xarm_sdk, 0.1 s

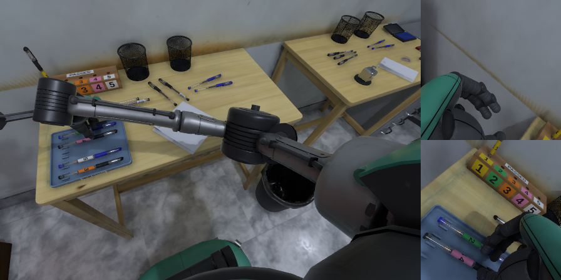R 551 111 793, 0 3 -100, 100 1 0, 16, tips 15 31 125, 24 63 126, 6 62 126, -10 40 66, -22 39 59. L 607 309 927, 67 -40 -63, -51 -86 1, 24, tips 15 -27 125, 24 -66 125, 6 -66 125, -10 -41 66, -21 -39 59. Base. Head -24 46. Camera 152 -33 1227, 49 -28 -83, -40 -91 8
right.set_servo_cartesian([551.0, 111.4, 793.5, -179.9, -1.5, 90.5])
right.set_gripper_position(141)
right.move_thumb(15.2, 31.5, 124.6)
right.move_index(23.5, 62.6, 125.8)
right.move_middle(5.9, 62.2, 125.7)
right.move_ring(-9.9, 39.9, 66.1)
right.move_little(-21.6, 39.0, 59.3)
left.set_servo_cartesian([606.7, 309.0, 926.9, 178.7, -50.9, -29.4])
left.set_gripper_position(213)
left.move_thumb(15.1, -27.0, 124.5)
left.move_index(24.1, -66.2, 125.3)
left.move_middle(6.4, -66.0, 125.3)
left.move_ring(-10.0, -40.6, 66.3)
left.move_little(-21.0, -39.1, 59.3)
base.move(0.0, 0.0, 0.0)
head.move(-24.0, 46.1)

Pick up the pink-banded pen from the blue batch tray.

right.set_servo_cartesian([551.3, 111.6, 793.2, -179.9, -1.4, 90.6])
right.set_gripper_position(145)
right.move_thumb(15.3, 31.3, 124.3)
right.move_index(23.5, 62.8, 125.5)
right.move_middle(5.8, 62.3, 125.8)
right.move_ring(-10.1, 40.0, 66.1)
right.move_little(-21.1, 38.9, 59.9)
left.set_servo_cartesian([606.9, 309.7, 926.4, 178.9, -50.7, -29.4])
left.set_gripper_position(211)
left.move_thumb(15.2, -26.9, 124.6)
left.move_index(24.1, -65.7, 125.4)
left.move_ring(-10.1, -40.6, 65.9)
left.move_little(-21.3, -39.0, 58.7)
base.move(0.1, 0.0, 0.0)
head.move(-23.9, 46.0)
